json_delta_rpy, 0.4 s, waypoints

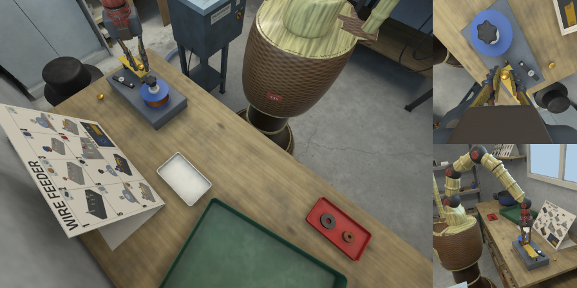R 348 -471 911, 0 0 -100, 66 -75 0, 23. Camera 748 3 1438, -40 -17 -90, -43 90 2

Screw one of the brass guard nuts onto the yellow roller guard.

{"arm": {"position": {"x": -4.4, "y": -3.9, "z": -7.3}, "grip": 0.10}}
